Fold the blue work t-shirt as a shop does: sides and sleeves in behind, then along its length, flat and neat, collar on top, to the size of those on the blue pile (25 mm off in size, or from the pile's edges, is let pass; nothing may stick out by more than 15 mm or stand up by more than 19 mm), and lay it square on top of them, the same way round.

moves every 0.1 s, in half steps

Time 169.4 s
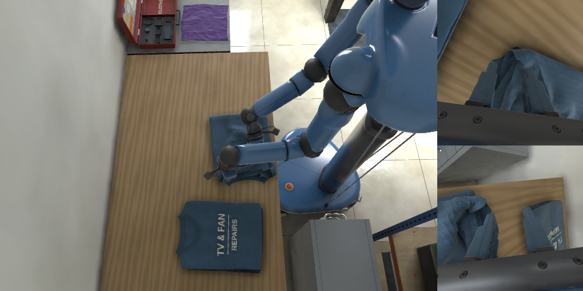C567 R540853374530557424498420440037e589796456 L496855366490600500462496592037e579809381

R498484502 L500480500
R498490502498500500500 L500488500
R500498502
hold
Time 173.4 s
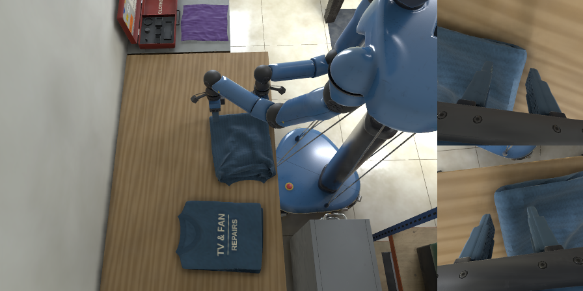C567 R538863447502598479510479403048e615808476 L486863442502598479491521597048e549799407

hold
R500504500 L502504500
R500510500 L502510500
R500516500500502500500 L502514500
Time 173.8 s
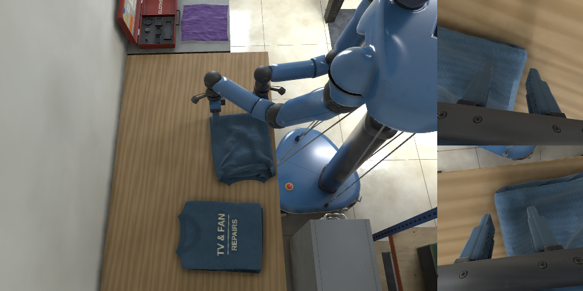C567 R538864447502598479510479403048e615808476 L486864441502598479491521597048e549799407

R500518500 L502516500
R502518500 L504518500
R502520500 L504520502
R500520500 L504520502
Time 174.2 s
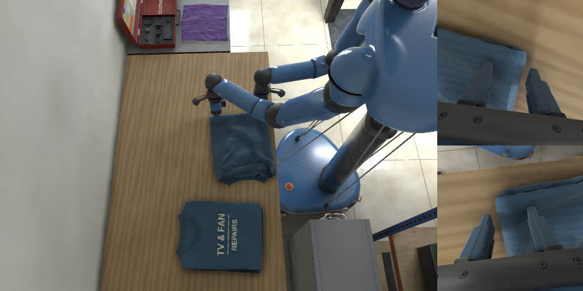C567 R538869447502598479509479403048e615808476 L487869442502598479490521597048e549799407

R500518500 L502518500502500498500
R500516500 L502514500
R500512502502500500500 L502512500
hold
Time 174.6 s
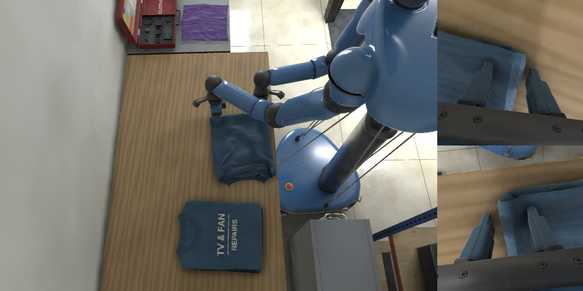C567 R538872447502598480509480403048e615808476 L487872442503598480491521597048e549798407

R500500500
hold
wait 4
R500502500 L500502500
hold
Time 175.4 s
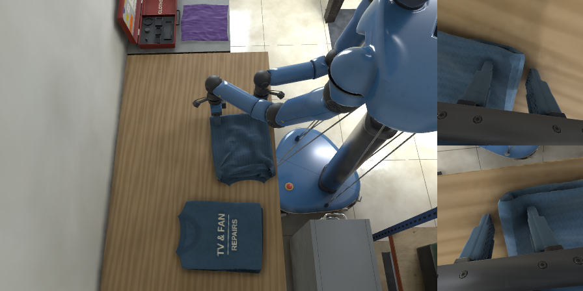C567 R538872447502598480509480403048e615808476 L488872442503598480491521597048e549798407

L500502500
R500502498
hold
L500502500
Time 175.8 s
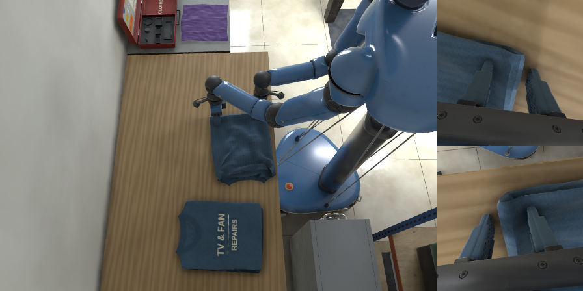C567 R538873447502598480509480403048e615808476 L487873442503598480491521597048e549798407

R502502500
L502502498
hold
R500502500 L500502498
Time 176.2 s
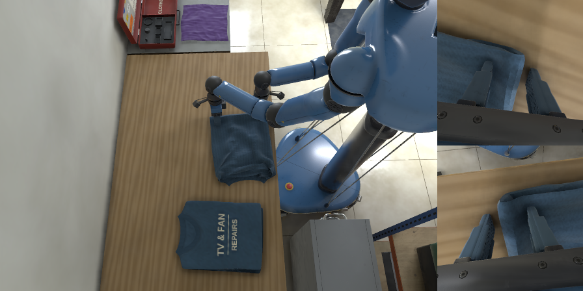C567 R538873447502598480509480403048e615808476 L488873442502598480491520597048e549798407

L500504500
R500500500500500500490 L500504498500500500490
hold
hold
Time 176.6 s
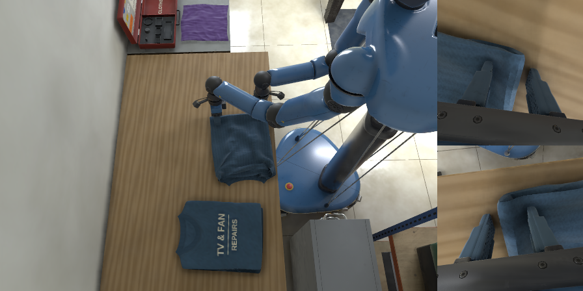C567 R539873447502598480509480403048e615808476 L488873442502598480491520598048e549798407

hold
hold
R500502500 L500502500
R500502500500500500490 L500502500500500500490
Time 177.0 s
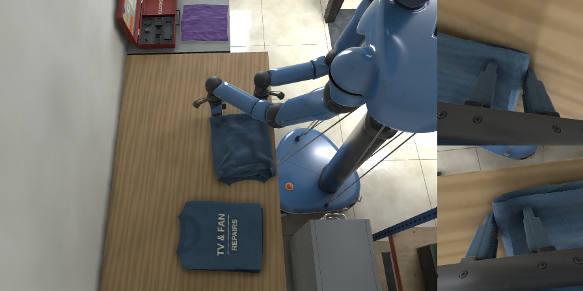C567 R539873447502598480509480403038e615808476 L488873441502598480491520597038e549798407

hold
R500502500 L500504500
hold
R500502500500500500490 L500502502500500500490
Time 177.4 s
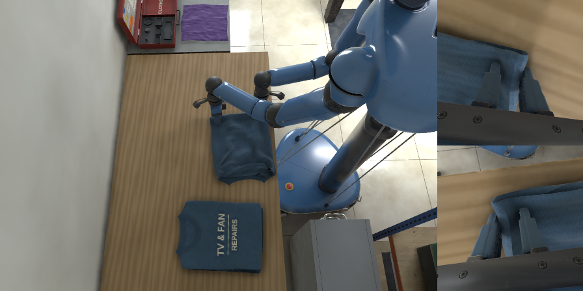C567 R539873446502598479509479403022e615808476 L488873441502598479491521597023e549798407

hold
hold
hold
R500504500500500500490 L500504498500500500490
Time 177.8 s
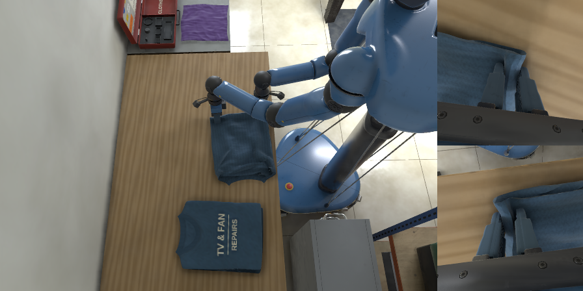C567 R539873446502598479509479403019e615808476 L488873442502598479491521597020e549798407

R500504500500500500490 L500504500500500500490
R502506500502500498494 L502508498500500500494
R500506500502500498494 L502506498500500500494
R500506500500500500494 L502508500
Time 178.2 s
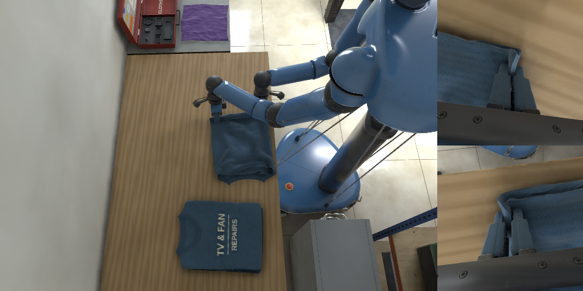C567 R538873446502598480509480403008e614808476 L487872441501598479490521597008e549798407

L500508500
R502508504 L500506500
R502506504 L502506502
L502506502
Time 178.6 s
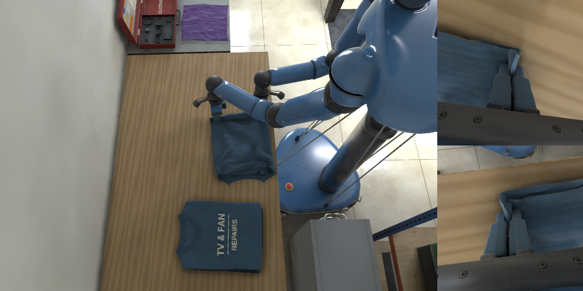C567 R538872446501598479509479403007e615808476 L487872441502598479490521597008e549798407

hold
hold
hold
hold
L500504502
hold
L500506500
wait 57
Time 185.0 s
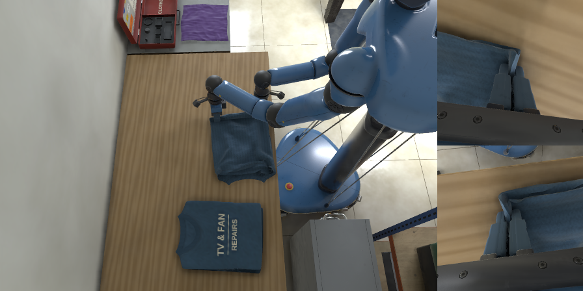C567 R538872446501598479509479403007e615808476 L487872441502598479491521597007e549798407

R502498502504500498500 L502500498504498500500
R502490500 L502490496
R500484498506500502500 L500484494504500500500
R500478496506500504500 L498478494506500502500
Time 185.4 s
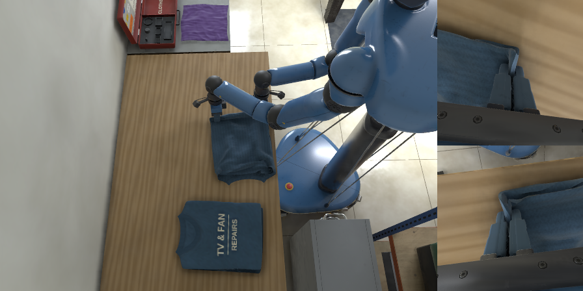C567 R538870446502598482509482402007e615808476 L487870441502598481490519598007e550800405

R500474494506498504500 L500474492506498504500
R500472494506498502500 L501472490506498504500
R498470494506498502500 L499470490506496504500
R498468496506496504500 L497470490506496504500
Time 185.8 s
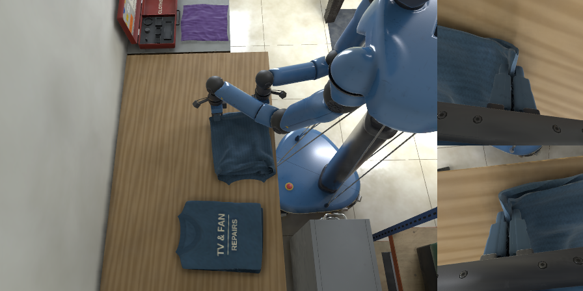C567 R538864445500599487511487401007e615808475 L487864439500599486488513598007e554802402

R498468496506496506500 L497468490508496504500
R498468498508496506500 L499466490508496504500
R498464500510496503500 L499466490508496504500
R496462502510496505500 L498464492510496503500
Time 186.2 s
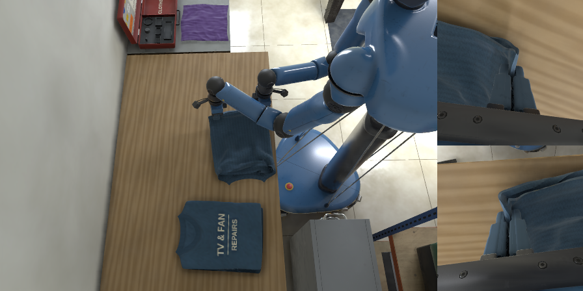C567 R538856445496600493515494401007e615808474 L487857437497600493484507599007e556803398

R494464502508494506500 L496464494512494503500
R494464504508492508500 L496462494512492503500
R492462508511492509500 L496462494510492505500
R490460509511490509500 L496462492512492505500
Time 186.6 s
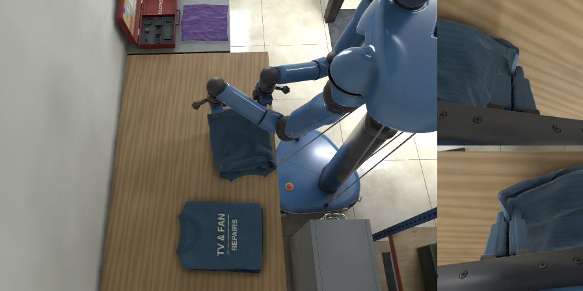C567 R536848446490600500520502402007e615808474 L486848435494600501479497598007e558804396

R488460509511488509500 L493462490514490505500
R487460511511488511500 L489460491514488505500
R485460513511488511500 L489460491514486507500
R483460513511486511500 L490460493514486507500
